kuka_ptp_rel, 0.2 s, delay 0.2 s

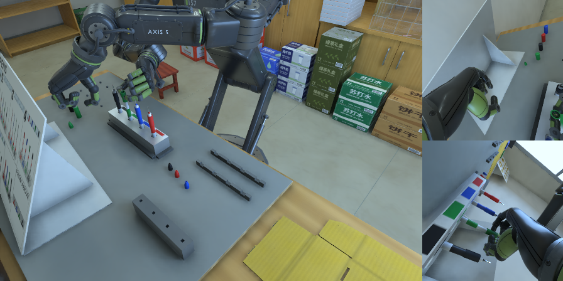R joints 29 22 -60 117 -29 -51 -22, 513 -1 958, 97 -22 -13, 23 97 5, 2, tips 18 33 106, 20 55 108, 6 45 62, -10 43 56, -22 42 51. L joints 85 14 -78 61 84 -60 -6, 624 -10 984, 0 0 -100, -62 78 0, 9, tips 17 -30 106, 18 -64 108, 6 -43 74, -10 -40 66, -22 -39 60. Torso joints 411. Base. Camera 917 565 1361, -62 -42 -66, -54 84 -3

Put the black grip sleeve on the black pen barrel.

R: PTP_REL {A1 -0.49, A2 -0.06, A3 0.02, A4 -0.74, A5 -0.82, A6 0.80, A7 0.57}
R: GRIP(0.2)
L: GRIP(9.4)
